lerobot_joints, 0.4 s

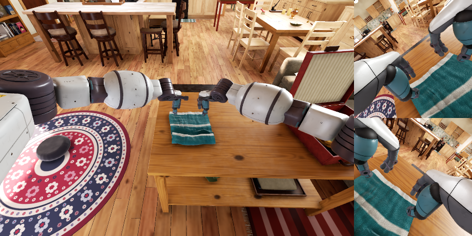R joints 90 39 -82 84 47 -50 46, 870 -155 844, 3 4 -100, 98 18 3, 38, tips 21 29 153, 30 87 154, 6 87 154. L joints 105 25 -106 79 49 -46 67, 875 3 845, 2 -4 -100, -98 19 -3, 37, tips 22 -30 153, 30 -87 155, 6 -87 154. Torso joints 483. Base. Head 0 45. Camera 195 0 1449, 71 0 -71, 0 -100 0
{"right_j1.pos": 89.5, "right_j2.pos": 39.3, "right_j3.pos": -82.4, "right_j4.pos": 84.1, "right_j5.pos": 47.2, "right_j6.pos": -49.8, "right_j7.pos": 46.2, "right_grip.pos": 32, "right_thumb_x.pos": 21.4, "right_thumb_y.pos": 28.6, "right_thumb_z.pos": 153.2, "right_index_x.pos": 29.6, "right_index_y.pos": 87.1, "right_index_z.pos": 154.3, "right_middle_x.pos": 5.8, "right_middle_y.pos": 87.5, "right_middle_z.pos": 154.0, "left_j1.pos": 104.7, "left_j2.pos": 24.6, "left_j3.pos": -106.1, "left_j4.pos": 79.5, "left_j5.pos": 49.4, "left_j6.pos": -45.7, "left_j7.pos": 66.7, "left_grip.pos": 31, "left_thumb_x.pos": 21.7, "left_thumb_y.pos": -29.5, "left_thumb_z.pos": 153.1, "left_index_x.pos": 29.5, "left_index_y.pos": -87.0, "left_index_z.pos": 154.6, "left_middle_x.pos": 6.1, "left_middle_y.pos": -87.4, "left_middle_z.pos": 154.4, "t1.pos": 483.3, "forward.pos": 0.0, "left.pos": 0.0, "turn_left.pos": 0.0, "pan.pos": -0.1, "tilt.pos": 45.0}

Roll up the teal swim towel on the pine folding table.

{"right_j1.pos": 88.2, "right_j2.pos": 38.6, "right_j3.pos": -82.4, "right_j4.pos": 82.4, "right_j5.pos": 46.0, "right_j6.pos": -48.3, "right_j7.pos": 46.2, "right_grip.pos": 32, "right_thumb_x.pos": 21.5, "right_thumb_y.pos": 28.7, "right_thumb_z.pos": 153.8, "right_index_x.pos": 29.5, "right_index_y.pos": 87.3, "right_index_z.pos": 154.3, "right_middle_x.pos": 5.8, "right_middle_y.pos": 87.5, "right_middle_z.pos": 154.1, "left_j1.pos": 103.6, "left_j2.pos": 23.9, "left_j3.pos": -106.9, "left_j4.pos": 77.9, "left_j5.pos": 48.1, "left_j6.pos": -44.2, "left_j7.pos": 67.5, "left_grip.pos": 32, "left_thumb_x.pos": 21.6, "left_thumb_y.pos": -29.1, "left_thumb_z.pos": 153.2, "left_index_x.pos": 29.5, "left_index_y.pos": -87.3, "left_index_z.pos": 154.6, "left_middle_x.pos": 6.2, "left_middle_y.pos": -87.6, "left_middle_z.pos": 154.4, "t1.pos": 482.8, "forward.pos": 0.0, "left.pos": -0.2, "turn_left.pos": 0.0, "pan.pos": -0.1, "tilt.pos": 45.0}
